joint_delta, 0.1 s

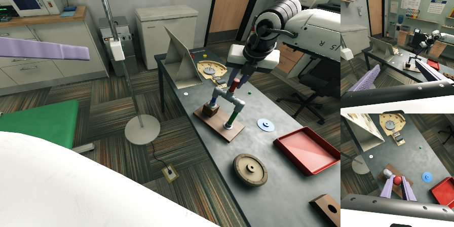R joints 99 12 -94 69 -99 78 54, 633 -36 249, 39 3 -92, 8 -100 0, 26. L joints 9 47 73 142 -76 107 27, 319 356 432, 85 -36 -39, -26 -92 28, 128. Torso joints 384. Base. Camera 140 31 569, 59 26 -77, 40 -92 0

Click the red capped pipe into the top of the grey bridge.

R507497506490511512489474 L500500501500501500500500 B500500500
